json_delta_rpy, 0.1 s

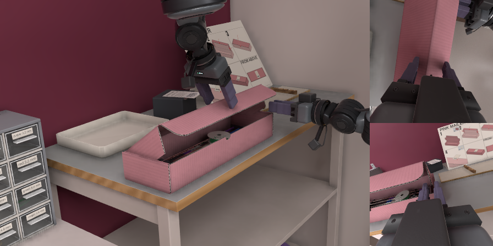R 448 -215 95, 98 -17 -3, -18 -98 -7, 16. L 512 -11 159, -7 -48 -88, -99 14 0, 62. Base. Camera -26 971 464, 52 -79 -31, -84 -53 -5

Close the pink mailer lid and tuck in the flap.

{"right": {"position": {"x": -1.6, "y": -14.7, "z": 7.2}, "rotation": {"roll": -1.7, "pitch": 1.5, "yaw": 3.0}}}
